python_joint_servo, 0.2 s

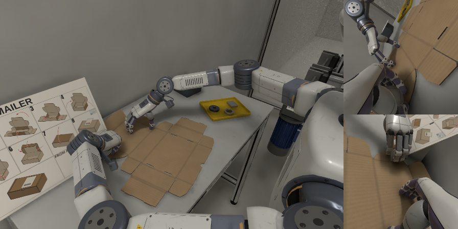R joints 81 33 -97 64 109 -42 -34, 684 -148 19, 2 1 -100, 58 82 2, 76, tips 15 2 124, 21 92 125, 5 93 125, -12 92 121, -28 93 108. L joints 69 22 -78 58 112 -47 -81, 686 34 17, 33 -19 -93, 3 98 -19, 29, tips 10 -22 123, 21 -51 120, 4 -81 125, -13 -87 122, -26 -91 107. Torso joints 688. Base. Camera 171 491 675, 41 -71 -57, -84 -54 7
right.servo_j([1.407, 0.572, -1.690, 1.121, 1.895, -0.727, -0.595])
right.gripper.move(0.076)
right.move_thumb(0.015, 0.002, 0.124)
right.move_index(0.021, 0.092, 0.125)
right.move_middle(0.005, 0.093, 0.125)
right.move_ring(-0.012, 0.092, 0.121)
right.move_little(-0.028, 0.093, 0.108)
left.servo_j([1.201, 0.392, -1.354, 1.010, 1.963, -0.813, -1.421])
left.gripper.move(0.029)
left.move_thumb(0.010, -0.022, 0.123)
left.move_index(0.021, -0.051, 0.120)
left.move_middle(0.004, -0.081, 0.125)
left.move_ring(-0.013, -0.087, 0.122)
left.move_little(-0.026, -0.091, 0.107)
torso.move(0.688)
base.move(0.000, 0.000, 0.000)

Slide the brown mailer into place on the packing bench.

right.servo_j([1.400, 0.555, -1.692, 1.086, 1.903, -0.747, -0.609])
right.gripper.move(0.072)
right.move_middle(0.004, 0.085, 0.126)
right.move_little(-0.027, 0.094, 0.108)
left.servo_j([1.160, 0.387, -1.309, 0.964, 2.008, -0.809, -1.479])
left.gripper.move(0.009)
left.move_thumb(0.018, -0.060, 0.108)
left.move_index(0.021, -0.044, 0.118)
left.move_middle(0.004, -0.064, 0.122)
left.move_ring(-0.012, -0.081, 0.122)
left.move_little(-0.028, -0.083, 0.110)
base.move(0.000, 0.000, -0.001)
